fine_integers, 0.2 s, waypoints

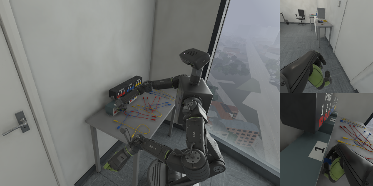R 605 -248 772, 37 -17 -91, -42 -91 0, 4, tips 15 34 106, 18 60 109, 7 45 63, -10 43 56, -22 42 51. L 475 427 901, 60 -22 -77, -35 -94 0, 11, tips 17 -28 106, 18 -66 108, 6 -43 74, -10 -40 66, -22 -39 60. Base. Camera 255 921 1609, 12 -88 -46, -99 -16 5
60451,-24816,77230,29159,-6381,6257,360,1541,3369,10591,1792,5976,10907,653,4481,6291,-984,4273,5605,-2187,4155,5074,47519,42692,90100,27989,-4980,10178,1127,1743,-2833,10615,1758,-6599,10758,648,-4320,7368,-993,-4006,6621,-2153,-3875,5964,0,0,0

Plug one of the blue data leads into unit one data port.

60302,-25053,77385,29121,-6409,6276,0,1592,3466,10493,1842,5774,10808,654,4433,6316,-1017,4265,5621,-2134,4132,5131,47597,42669,90068,27995,-4980,10168,1172,1736,-2801,10600,1756,-6598,10752,648,-4357,7345,-1002,-4065,6539,-2100,-3878,5911,5,-4,-1
